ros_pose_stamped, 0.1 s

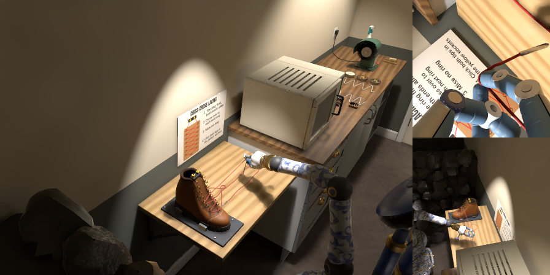R 624 -334 936, 75 -48 -46, 34 87 -37, 14, tips 0 27 99, 8 3 147, -8 4 147. Base. Camera 121 1125 2038, 38 -75 -54, -87 -48 5
pose: {position: {x: 0.6236, y: -0.3340, z: 0.9362}, orientation: {x: 0.063, y: 0.851, z: -0.249, w: 0.458}}
gripper: {position: 0.0135}
thumb: {thumb_x: 0.0000, thumb_y: 0.0271, thumb_z: 0.0986}
index: {index_x: 0.0080, index_y: 0.0031, index_z: 0.1467}
middle: {middle_x: -0.0079, middle_y: 0.0036, middle_z: 0.1466}
base: {forward: 0.0000, left: 0.0000, turn_left: 0.000}

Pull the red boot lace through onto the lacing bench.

pose: {position: {x: 0.6206, y: -0.3649, z: 0.9360}, orientation: {x: 0.063, y: 0.850, z: -0.249, w: 0.459}}
gripper: {position: 0.0102}
thumb: {thumb_x: 0.0000, thumb_y: 0.0281, thumb_z: 0.1006}
index: {index_x: 0.0052, index_y: 0.0030, index_z: 0.1456}
middle: {middle_x: -0.0058, middle_y: 0.0026, middle_z: 0.1456}
base: {forward: -0.0001, left: 0.0000, turn_left: 0.000}
